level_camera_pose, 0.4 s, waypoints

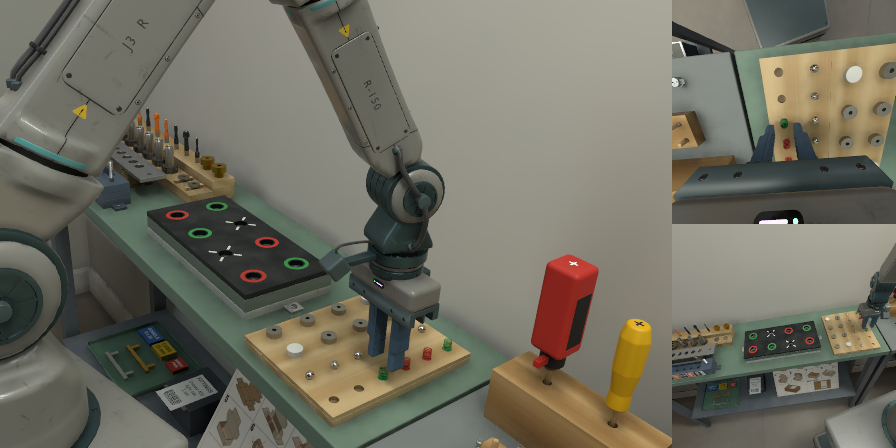R 94 498 710, 0 100 0, -60 0 80, 26. Base. Camera 552, 3 42 91, 100 -6 0
R523625428500600500440500580026 B500500500

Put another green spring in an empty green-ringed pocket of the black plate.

R524629428500600500439500579026
